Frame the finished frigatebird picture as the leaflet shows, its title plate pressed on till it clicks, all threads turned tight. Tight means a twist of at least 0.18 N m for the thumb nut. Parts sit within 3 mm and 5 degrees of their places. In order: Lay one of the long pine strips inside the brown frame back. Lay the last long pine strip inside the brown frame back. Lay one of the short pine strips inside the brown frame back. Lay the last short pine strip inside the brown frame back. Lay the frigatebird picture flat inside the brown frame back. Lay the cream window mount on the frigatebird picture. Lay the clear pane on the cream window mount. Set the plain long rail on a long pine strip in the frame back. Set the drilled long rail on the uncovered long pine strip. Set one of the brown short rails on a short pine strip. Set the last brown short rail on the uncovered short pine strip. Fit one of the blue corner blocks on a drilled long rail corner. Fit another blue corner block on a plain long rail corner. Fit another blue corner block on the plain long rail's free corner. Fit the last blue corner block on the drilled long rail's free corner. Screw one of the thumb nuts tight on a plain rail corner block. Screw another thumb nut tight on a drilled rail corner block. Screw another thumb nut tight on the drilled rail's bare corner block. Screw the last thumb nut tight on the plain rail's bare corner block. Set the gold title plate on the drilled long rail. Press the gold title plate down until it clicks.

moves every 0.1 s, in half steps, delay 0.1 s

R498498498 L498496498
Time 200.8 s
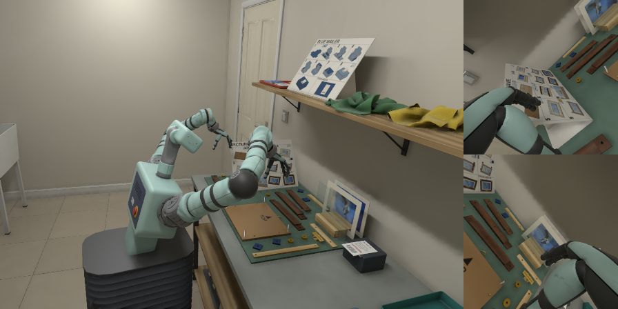C519 R550624551500600500591500542081t513490603i518589604m503590605e511599470 L491630657500600500409500458080t513510603i518411604m503410605e415624680

R496490498 L496490498e498490498
R494474496500500498500e504488502 L494474496500500498500e488468494
R492456496e504476502 L492456496e482448490
R492446496e500464504 L492446496e486440488
R494440498e498458508 L496440496e492440488
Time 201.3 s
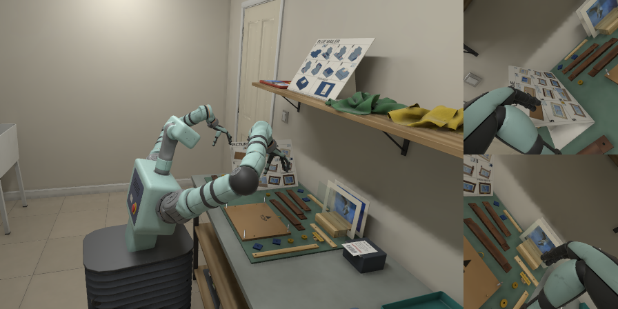C519 R549615550501600500591499542081t513490603i518589604m503590605e511594470 L490621656501600500409501458080t513510603i518411604m503410605e411614678

R500452498e498462506 L500452498e496448490
R504462500e498464504 L502462500e494454492
R502464500e496464504 L502462500e494456492
R500464500e498466504 L500464500e496458494
R500470500e500468504 L500470500e496460494
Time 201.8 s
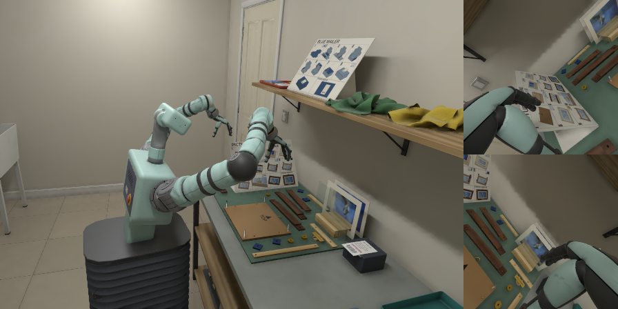C519 R550604550501600500591500542081t513490603i518589604m503590605e509583471 L490610656500600500409500458080t513510603i518411604m503410605e409600676

R502482500e500474502 L502480500500500500500e494464496
R502496500500500502500 L502496500
R502502500
hold
hold
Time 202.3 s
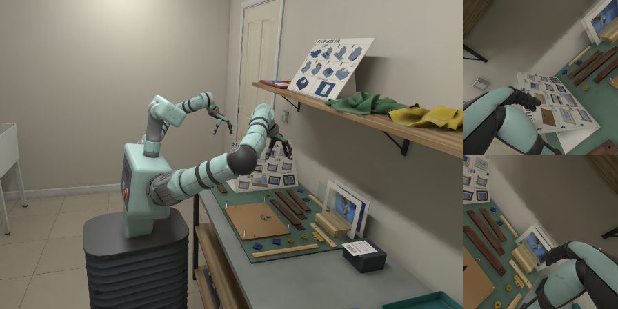C519 R550603551499600500591501542081t513490603i518589604m503590605e509580472 L491609657500600500409500458080t513510603i518411604m503410605e408596675

hold
hold
hold
Li501500500m501500500
Li502500500
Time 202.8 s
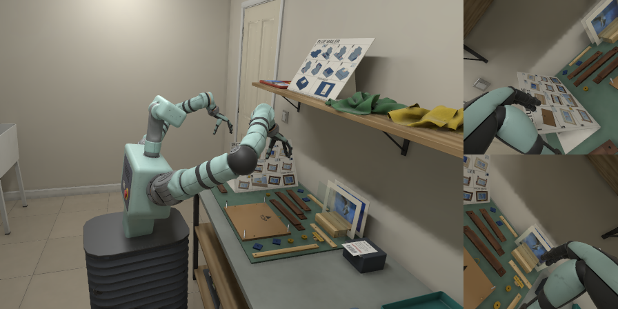C519 R550602550500600500591500542081t513490603i518589604m503590605e509580472 L491608656500600500409500458080t513510603i518411604m504410605e408596675

Lm502500500
hold
hold
hold
hold
hold
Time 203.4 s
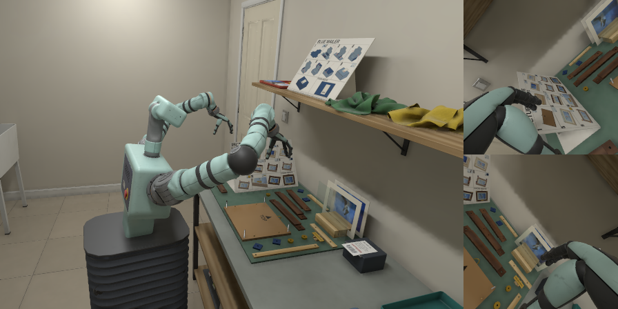C519 R550602551500600500591500542081t513490603i518589604m503590605e509580472 L491608657500600500409500458080t513510603i520411604m506410605e408596675

hold
Ri501500500m501500500
Ri502500500
Rm502500500
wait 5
R494500502504500502500
R490504510510500506500
R482508520516500514500
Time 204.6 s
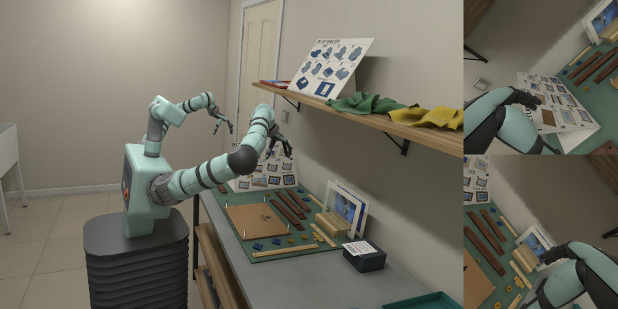C519 R550603551498600502591501542081t513490603i520589604m505590605e510581471 L491608657500600500409500458080t513510603i520411604m506410605e408596675

R474512530524500522500e508512500
R465516537532502530500e506514494
R455514543539504539500e508520492
R447508547547508549500e510526490
R441498549551512559500e512532488
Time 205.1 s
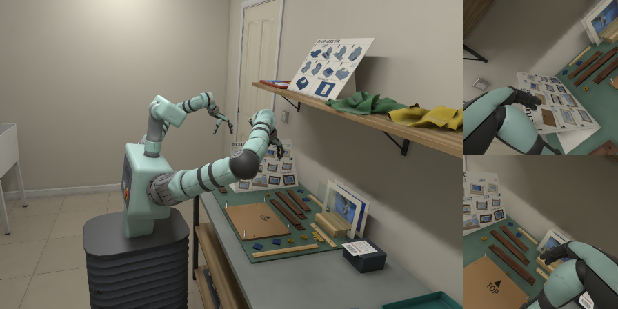C519 R540607562472591530590514542081t513490603i520589604m506590605e512585470 L491608657500600500409500458080t513510603i520411604m506410605e408596675

R437484549555516571500e512534488
R439468547559520585500e510536484
R449452541559526597500e508536482
R466436531556532609500e508540482
R486426518556534621500e506542480
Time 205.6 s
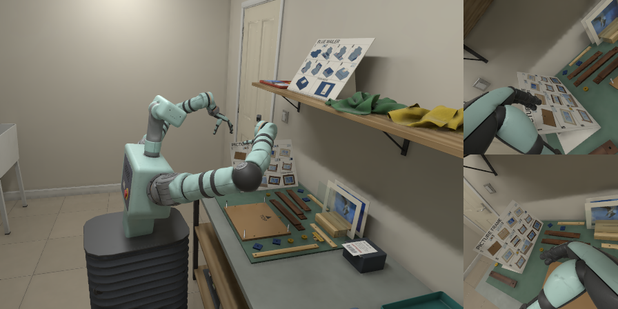C519 R524597577436525573571556543081t513490603i520589604m506590605e514594465 L491608657500600500409500458080t513510603i520411604m506410605e408596675

R514426504554536633500e502542476
R544434489548538643500
R568454475544536651500
R589478463542536655500
R599512453540538659500
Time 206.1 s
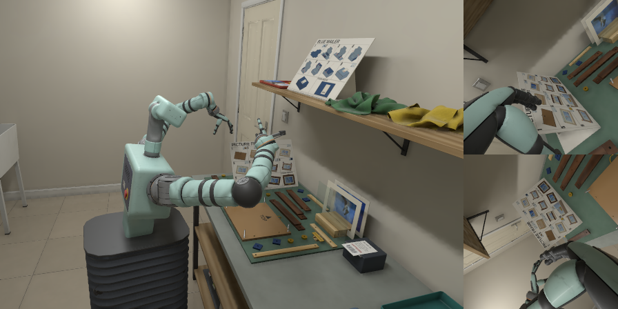C519 R537579575501435576490576564081t513490603i520589604m506590605e513605458 L491608657500600500409500458080t513510603i520411604m506410605e408596675

R599548445538538657500
R589580441534538655500
R569606439532538650500
R545624437528540642500e486528476
R519634438524542634500e488528480
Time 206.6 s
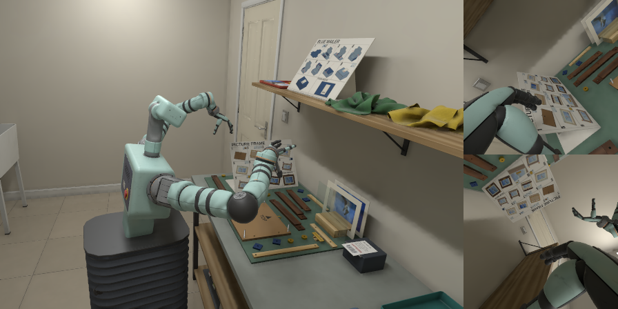C519 R563601559591495541459498591081t513490603i520589604m506590605e509613451 L491608656500600500409500458080t513510603i520411604m506410605e408596675

R491634442518542626500e486518480
R469626444512542616500e486514482
R453612447506542604500e488514484
R443598451503540592500e490512488
R439582455499536580500e490512488
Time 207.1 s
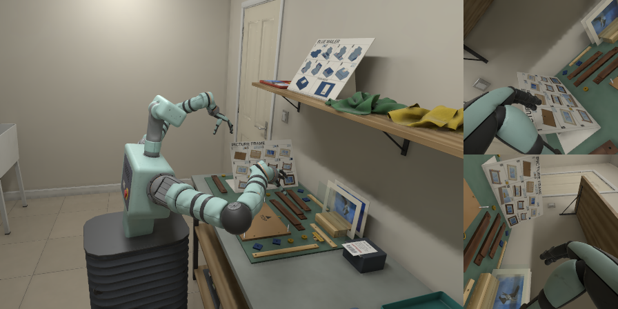C519 R556638543556582513521470593081t513490603i520589604m506590605e505617445 L491608656500600500409500458080t513510603i520411604m506410605e408596675

R441564461495530568500e492508490
R444548467495526556500e494506494
R450536473495522544500e496508496
R462524479494516534500e500508498
R474514486496510522500e500504500
